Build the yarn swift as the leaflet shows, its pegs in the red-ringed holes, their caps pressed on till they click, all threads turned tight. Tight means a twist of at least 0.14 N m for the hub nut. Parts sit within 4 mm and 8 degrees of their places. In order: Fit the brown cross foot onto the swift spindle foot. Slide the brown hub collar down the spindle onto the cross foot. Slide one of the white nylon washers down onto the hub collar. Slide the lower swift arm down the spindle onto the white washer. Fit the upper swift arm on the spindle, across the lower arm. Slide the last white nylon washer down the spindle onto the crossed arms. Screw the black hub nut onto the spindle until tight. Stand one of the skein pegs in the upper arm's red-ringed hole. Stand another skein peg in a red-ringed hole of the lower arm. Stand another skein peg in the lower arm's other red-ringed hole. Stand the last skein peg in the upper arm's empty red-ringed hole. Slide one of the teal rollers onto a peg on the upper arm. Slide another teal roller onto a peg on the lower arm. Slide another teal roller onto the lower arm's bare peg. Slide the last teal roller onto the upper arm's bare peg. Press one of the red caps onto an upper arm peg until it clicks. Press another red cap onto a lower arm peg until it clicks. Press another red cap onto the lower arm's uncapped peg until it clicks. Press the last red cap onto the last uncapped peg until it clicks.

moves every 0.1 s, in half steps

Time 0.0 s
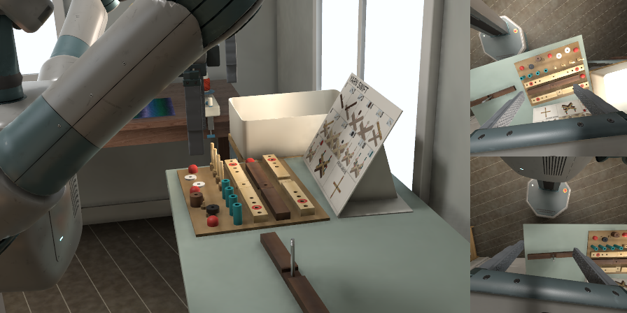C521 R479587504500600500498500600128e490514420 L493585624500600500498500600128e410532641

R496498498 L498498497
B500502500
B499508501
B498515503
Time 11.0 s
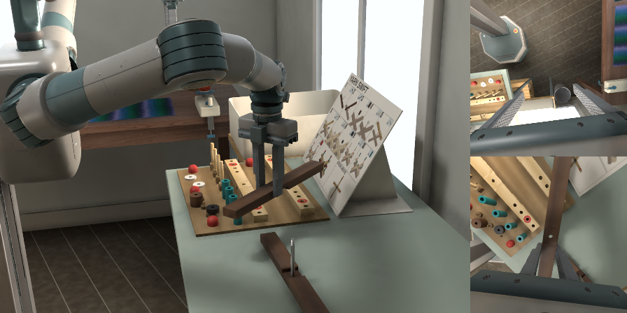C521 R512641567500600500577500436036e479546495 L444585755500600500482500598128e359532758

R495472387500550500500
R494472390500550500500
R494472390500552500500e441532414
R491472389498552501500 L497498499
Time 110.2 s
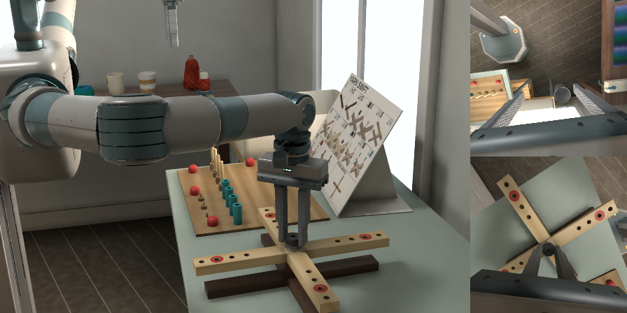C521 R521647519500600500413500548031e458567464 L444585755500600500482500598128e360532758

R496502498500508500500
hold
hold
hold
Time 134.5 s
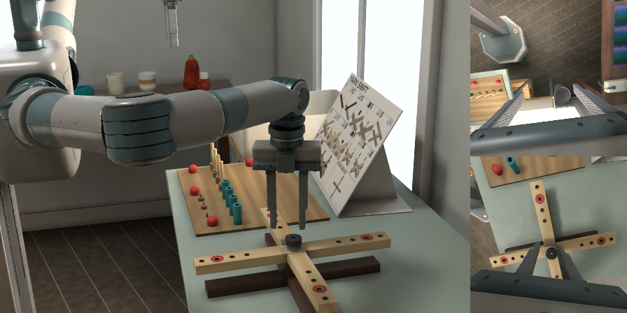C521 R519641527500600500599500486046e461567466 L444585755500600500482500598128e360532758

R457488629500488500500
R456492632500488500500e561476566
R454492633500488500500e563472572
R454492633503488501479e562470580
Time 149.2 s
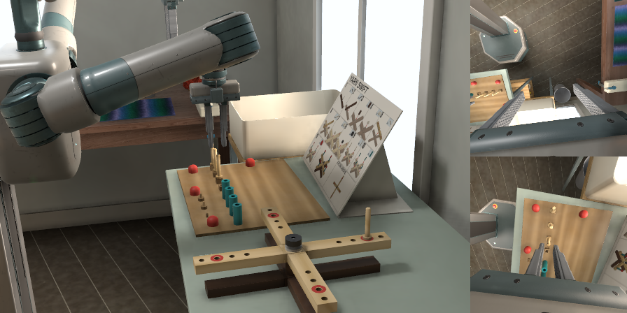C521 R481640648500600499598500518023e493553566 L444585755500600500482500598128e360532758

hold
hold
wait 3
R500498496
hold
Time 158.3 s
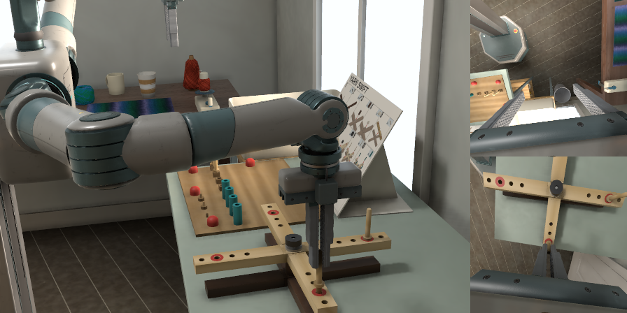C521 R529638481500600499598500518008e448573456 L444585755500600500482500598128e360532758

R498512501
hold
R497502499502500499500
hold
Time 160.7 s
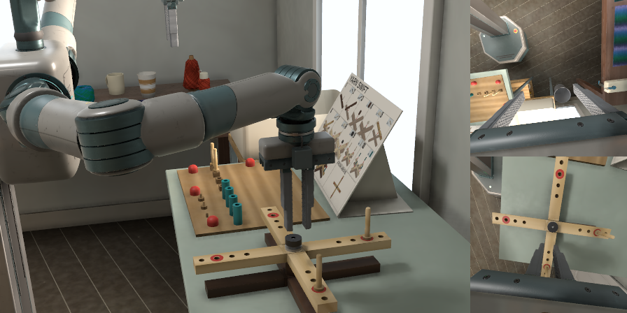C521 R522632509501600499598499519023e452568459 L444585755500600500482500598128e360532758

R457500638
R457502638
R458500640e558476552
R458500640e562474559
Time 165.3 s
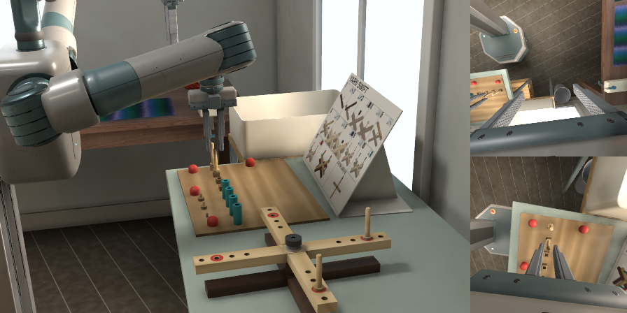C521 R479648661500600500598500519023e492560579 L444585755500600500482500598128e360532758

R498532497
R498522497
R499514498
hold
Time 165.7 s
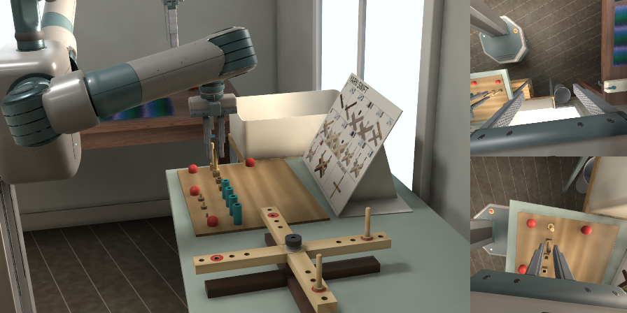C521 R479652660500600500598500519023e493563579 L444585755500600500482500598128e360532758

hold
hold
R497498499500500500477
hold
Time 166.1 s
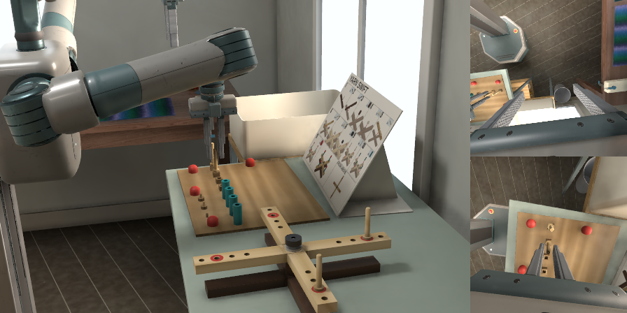C521 R479653661500600500598500519009e493563579 L444585755500600500482500598128e360532758

hold
R498498497
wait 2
R499476498
R500454496
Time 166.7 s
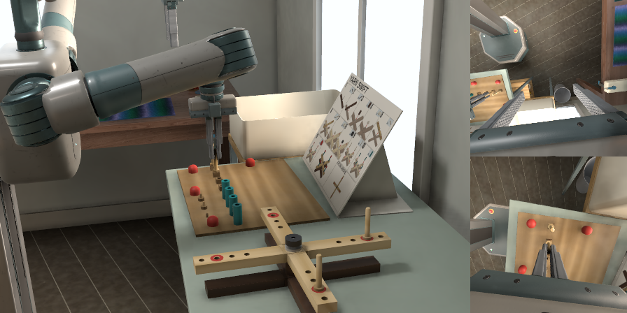C521 R478652660500600500598500519008e493563579 L444585755500600500482500598128e360532758

R507430475
R513422451
R527434415
R535452389e514468393
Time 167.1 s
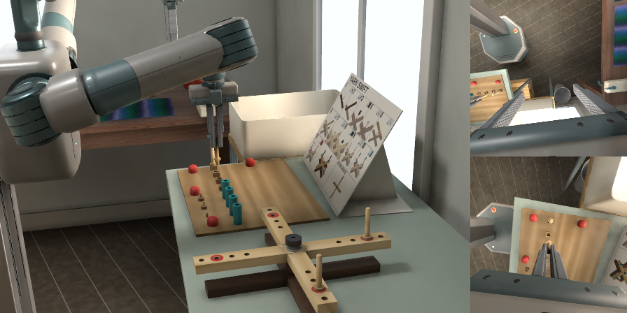C521 R481641655501600500598499519008e493556572 L444585755500600500482500598128e360532758

R541468372e515478374
R544476364e509480368
R543478362
R543478362
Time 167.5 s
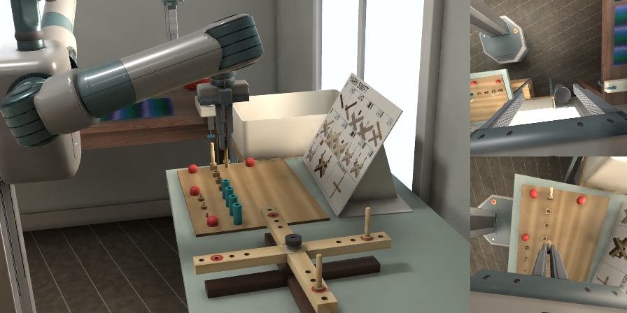C521 R488637634500600501598499519008e495552550 L444585755500600500482500598128e359532758

R542478360
R544478361
R544478361
R544478361e471502371
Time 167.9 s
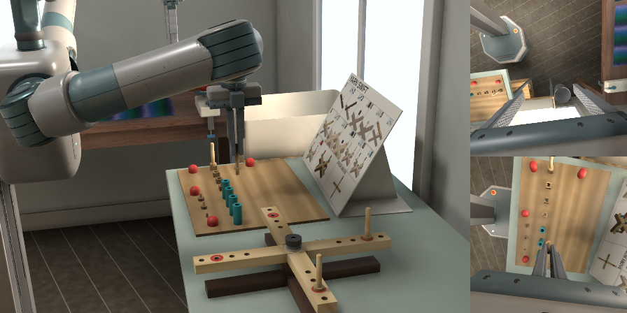C521 R495633612500600501598500519008e493552527 L444585755500600500482500598128e359532758

R543478362e465502375
R543478362e459504378
R543478362e455508383
R544478361e451510387
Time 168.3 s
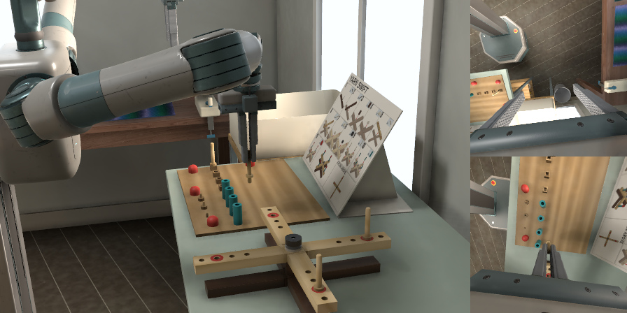C521 R503630590500600500598500519008e487553506 L444585755500600500482500598128e359532758

R544478361
R544480361
R541482368
R538488378
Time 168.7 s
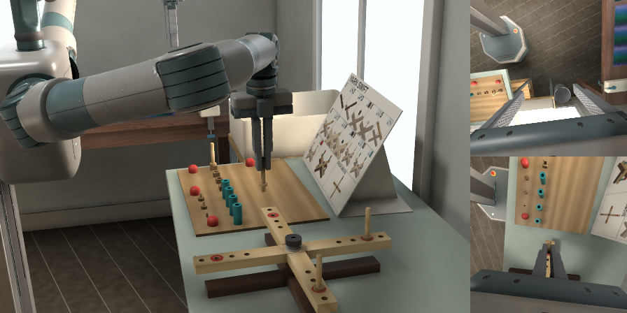C521 R510627568500600501598500519008e478556489 L444585755500600500482500598128e359532758

R528506410
R518524443
R507526473
hold
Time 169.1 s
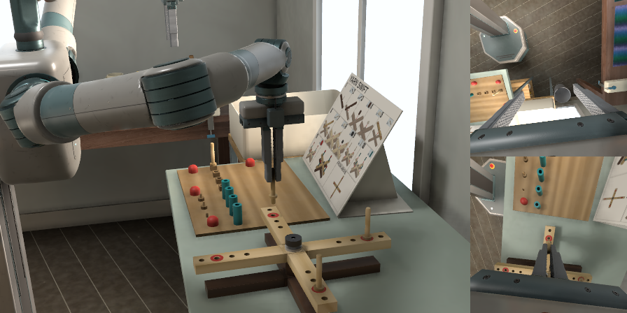C521 R514629556500600500598500519008e474559481 L444585755500600500482500598128e360532758

hold
hold
hold
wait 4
R498504504e503494505
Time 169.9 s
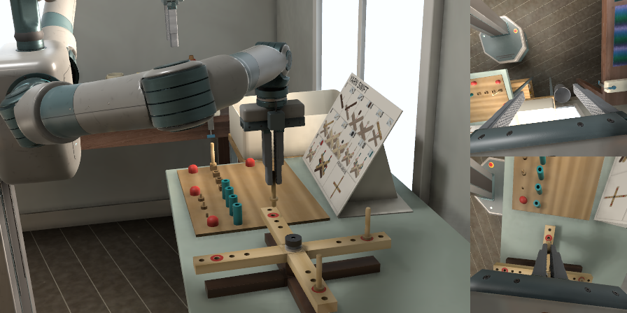C521 R514630556500600500598500518008e474560481 L444585755500600500482500598128e360532758

R497508506
R495512507
R495514507
R495514503
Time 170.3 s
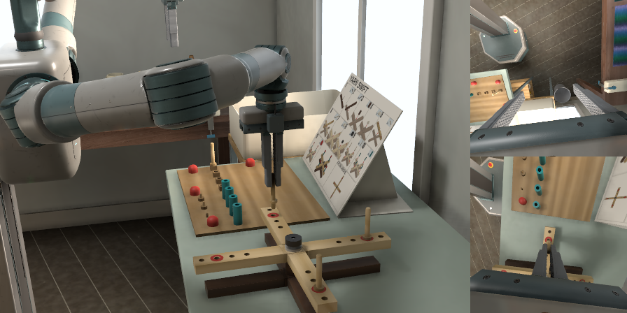C521 R514632557500600500598500518008e474559482 L444585755500600500482500598128e360532758

R497512502
R497512499
R499514498
R499514498
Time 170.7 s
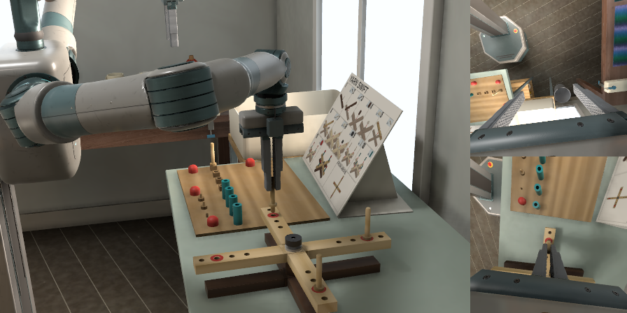C521 R514634557500600500598500518008e475560482 L444585755500600500482500598128e359532758

R499514498
R497514499
R497516499
R497518499
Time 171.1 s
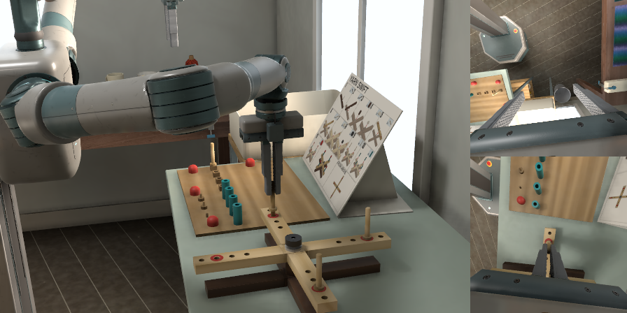C521 R514637557500600500598500519008e475562482 L444585755500600500482500598128e359532758

R499520498
R499518498
R499512498
hold
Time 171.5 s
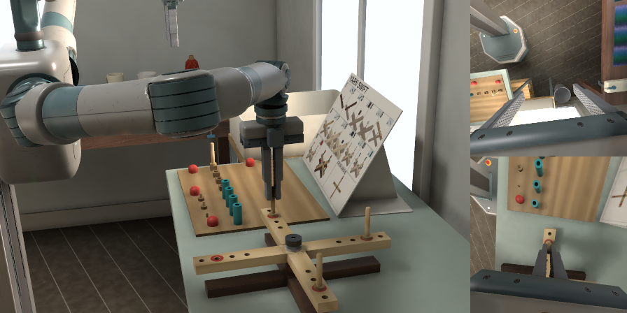C521 R514640557500600500598500519008e475563482 L444585755500600500482500598128e359532758

hold
hold
hold
R497500499500500500515
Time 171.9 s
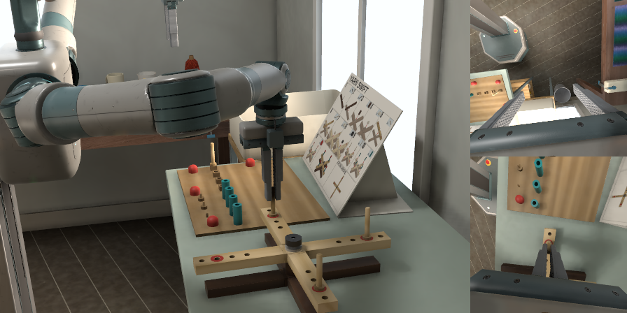C521 R514640557500600500598500519008e475563482 L444585755500600500482500598128e359532758

hold
hold
R499498498
R499494498
R498476501
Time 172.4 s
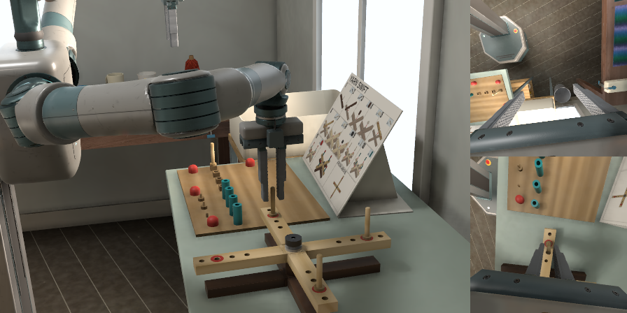C521 R514640557500600500598500519023e475563482 L444585755500600500482500598128e359532758

R496456505
R490434527
R482424552e515454538
R471440586e532454563
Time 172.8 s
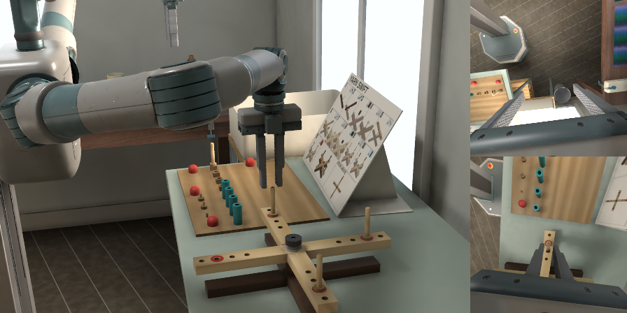C521 R513631561500600500598500518023e476559484 L444585755500600500482500598128e359532758

R462466610e544460583
R457490625e552472597
R454502633e552478606
R453508634e551482616
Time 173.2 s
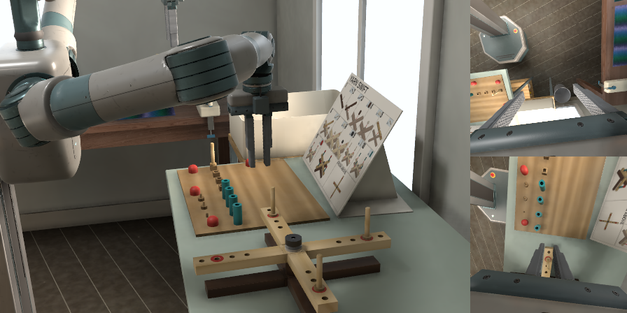C521 R508627577500600499598500519023e483553499 L444585755500600500482500598128e360532758

R453508634e548486618
R453508634e543488623
R453508634e537490624
R454510633e531494630
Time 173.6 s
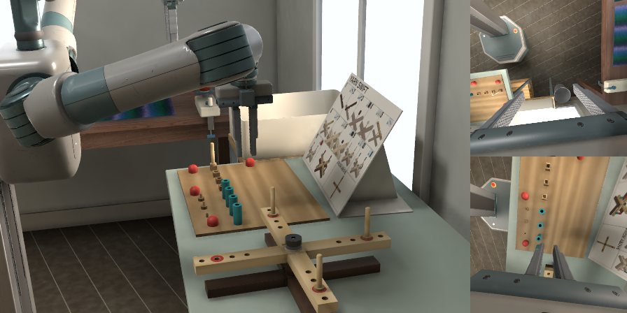C521 R499629602500600499598500519023e490550519 L444585755500600500482500598128e359532758

R454510633e526496633
R454510633e520498634
R454508633e513500638
R453508634e506502638
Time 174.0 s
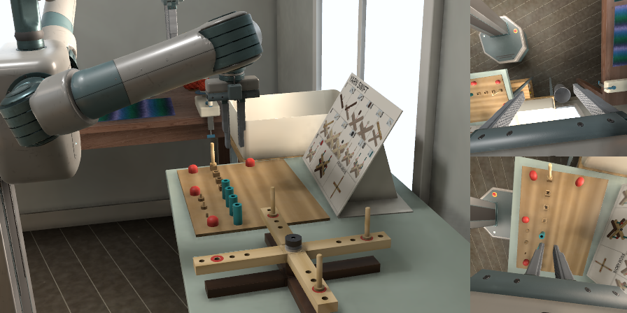C521 R492631624500600499598500518023e494549540 L444585755500600500482500598128e359532758

R453508634e499504637
R453508634
R454510633
R454508633
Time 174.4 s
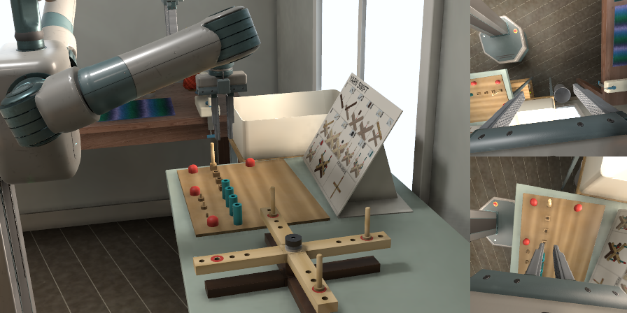C521 R485633646500600499598500518023e493550563 L444585755500600500482500598128e359532758

R456508632
R458510626
R459516614
R469528583
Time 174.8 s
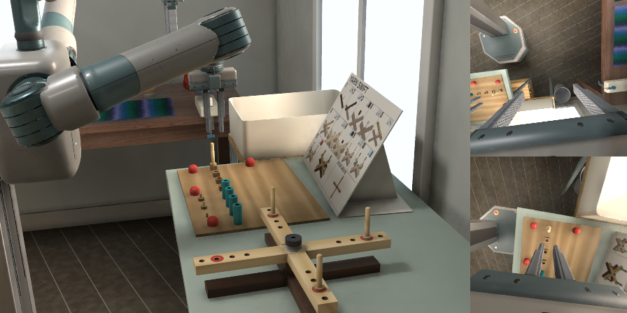C521 R478635667500600499598500518023e488553584 L444585755500600500482500598128e360532758

R481536550
R491530521
R497516506
hold
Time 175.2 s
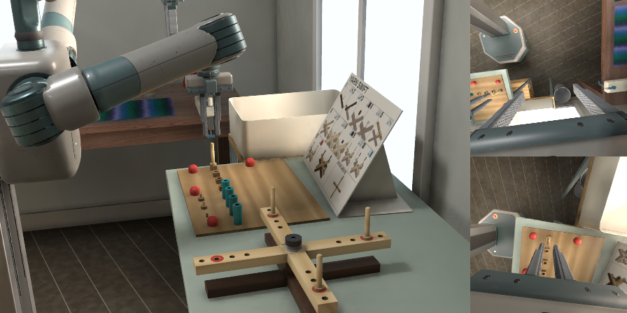C521 R476639673500600499598500518023e487557590 L444585755500600500482500598128e360531758

hold
hold
R497510499
R499524498
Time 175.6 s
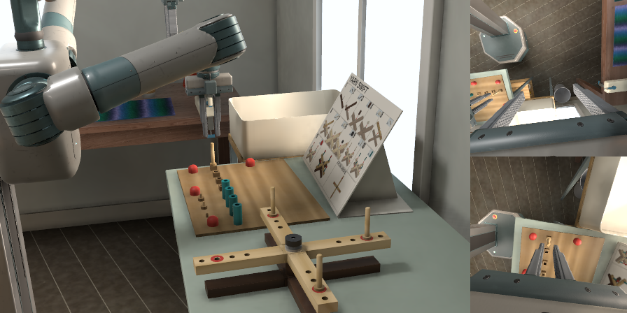C521 R476640674500600500598500519023e487557591 L444585755500600500482500598128e360532758

R498536497
R498538497
R498538497e502522508
R499536498e501518509
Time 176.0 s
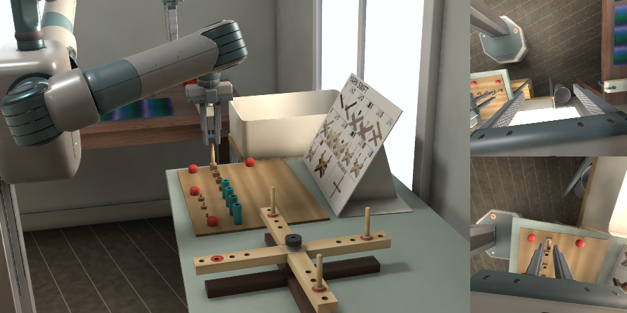C521 R476647673500600499598500519023e487560591 L444585755500600500482500598128e360532758

R499534498
R499532498
R499524498
hold
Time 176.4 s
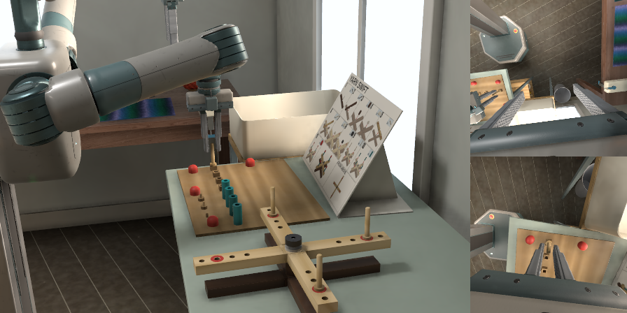C521 R476652674500600499598500519023e488563592 L444585755500600500482500598128e359531758

R499506498
hold
hold
R498498497500500500477
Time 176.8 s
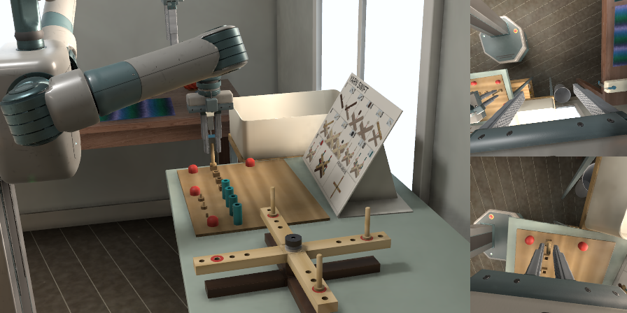C521 R476653674500600500598500519019e488563592 L444585755500600500482500598128e359531758

hold
hold
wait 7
R498474497
R498454492
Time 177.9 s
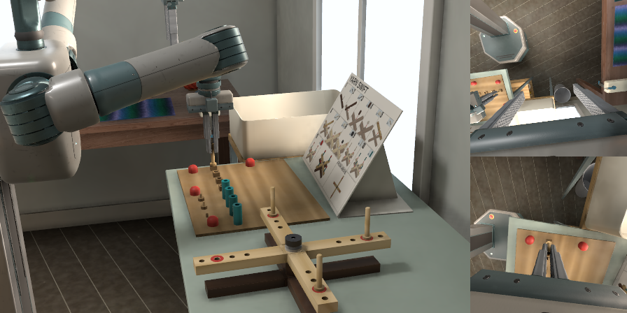C521 R476652673500600499598500518008e488563592 L444585755500600500482500598128e359531758

R500440463
R501442430
R503454394
R505468370
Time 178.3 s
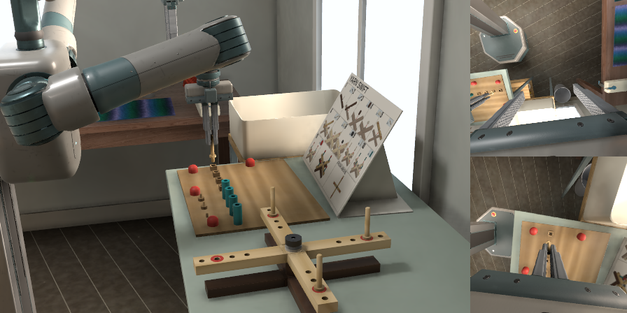C521 R476643665501600500598499519008e490556583 L444585755500600500482500598128e360531758

R505476356
R504480352e521474365
R503480350e514476365
R503482350e508478362
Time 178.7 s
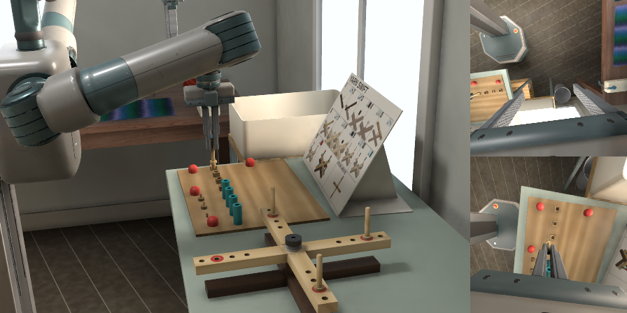C521 R478640642501600500598499519008e494552561 L444585755500600500482500598128e359532758

R503482350e501484358
R503482350e495488355
R506482351e486492353
R506482351e478496351
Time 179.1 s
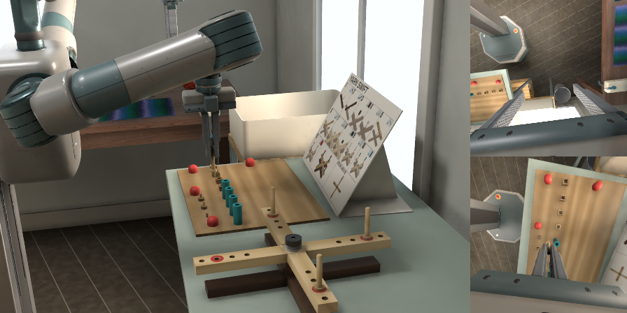C521 R479637618501600500598499519008e493549537 L444585755500600500482500598128e359532758

R506482351e470500349
R503482350e461504349
R503484350e452508345
R503484350e441512347
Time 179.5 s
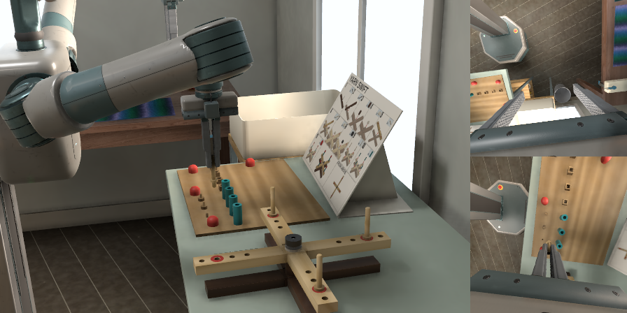C521 R480634595500600500598500519008e488549512 L444585755500600500482500598128e359532758

R504482352e431516346
R504482352e423524351
R504482352e413526358
R504482352e404534359
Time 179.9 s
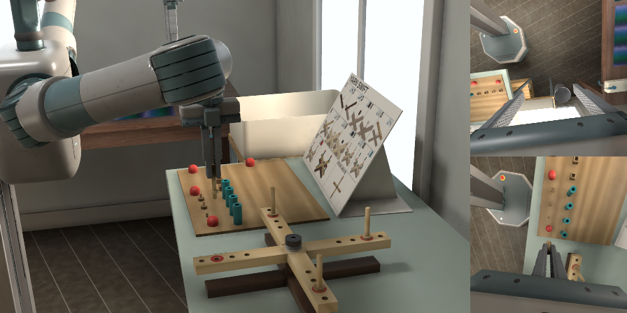C521 R481632571500600500598500519008e475553487 L444585755500600500482500598128e359532758

R504484352e398540367
R504482352e392544378
R504484352e388550387
R504482352e386552399
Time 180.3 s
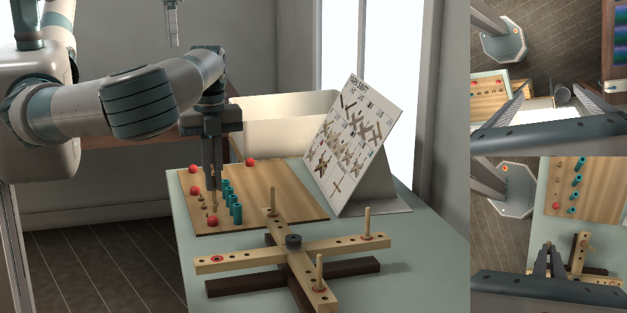C521 R482629547500600500598500519008e458560465 L444585755500600500482500598128e360532758

R506482351e385556409
R507482353e387556420
R506484358
R505492370
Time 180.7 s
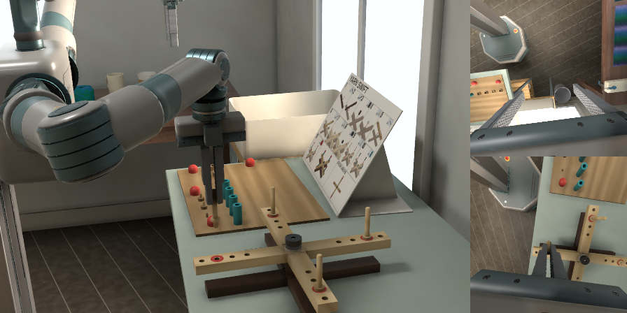C521 R483626524500600501598500519008e439569451 L444585755500600500482500598128e360532758

R503510401
R502526436
R500524468
R499514487
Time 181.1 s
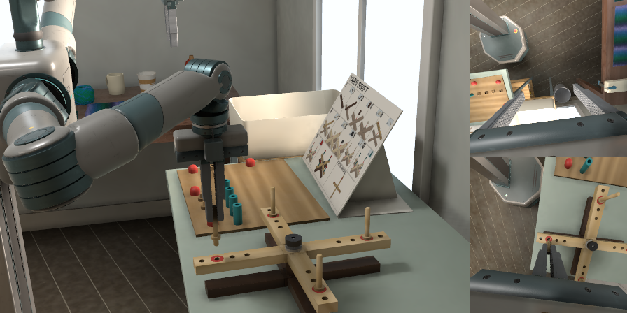C521 R484629511500600500598500518008e430575447 L444585755500600500482500598128e360532758

hold
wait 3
R498500501
R499500503
hold
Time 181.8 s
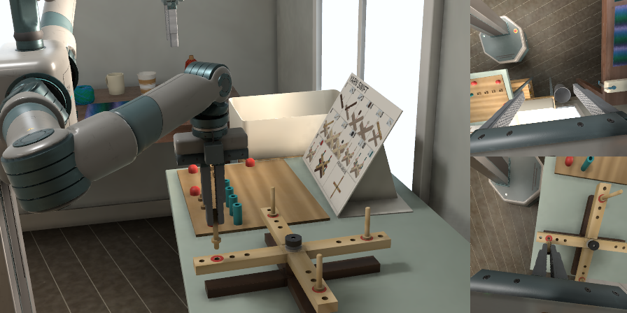C521 R484630510500600500598500518008e430576447 L444585755500600500482500598128e360532758

hold
hold
R497504502
R498508504
R497512506
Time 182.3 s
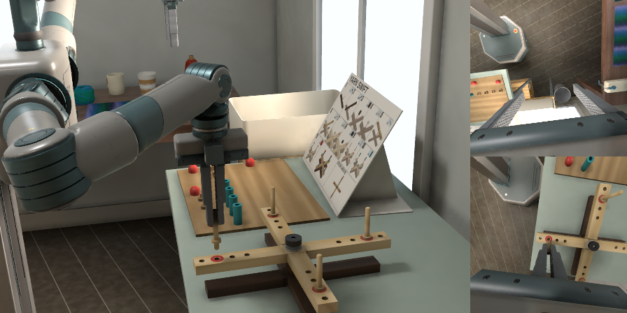C521 R484631511500600499598500518008e430576447 L444585755500600500482500598128e360532758

R499514505
R498512504
R498512501
R497512499
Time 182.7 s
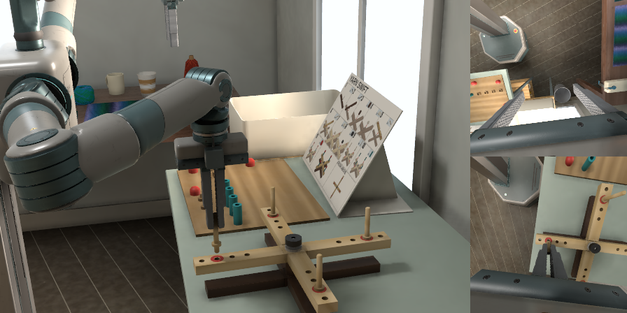C521 R484633512500600499598500519008e430576447 L444585755500600500482500598128e360532758

R497514499
R497514499
R498514501
R498514501
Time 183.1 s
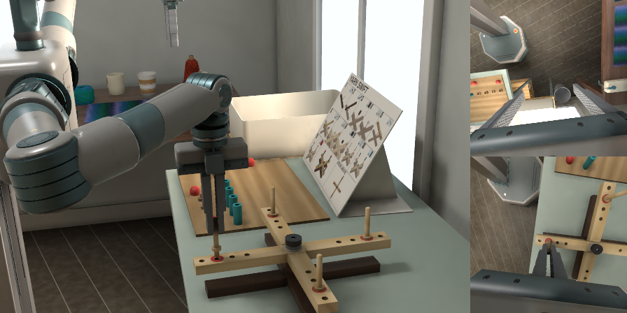C521 R484635512500600499598500519008e430577447 L444585755500600500482500598128e360532758

R498514501
R497518499
R497520499
R497518499
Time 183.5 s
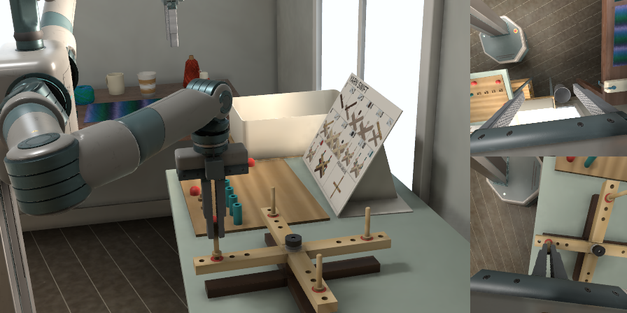C521 R484638512500600499598500518008e430577447 L444585755500600500482500598128e360532758

R497512499
R498506501
hold
R498500504
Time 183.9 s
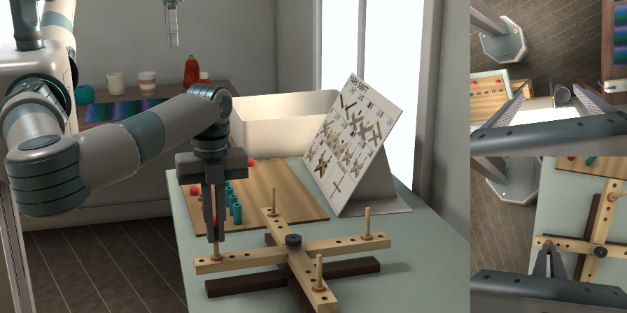C521 R484640512500600500598500518008e430578447 L444585755500600500482500598128e360532758

R498498504
hold
hold
hold
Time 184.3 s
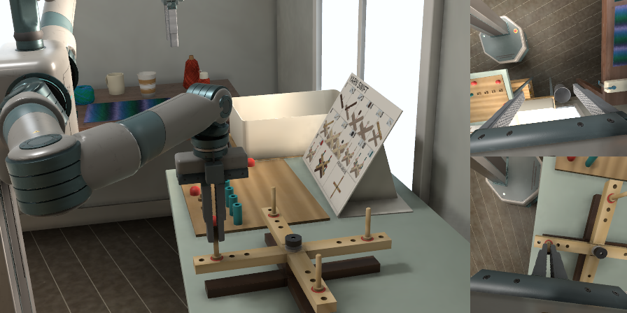C521 R484640512500600499598500519008e430578447 L444585755500600500482500598128e360532758

R498498501502500499515
hold
hold
hold
R499496498
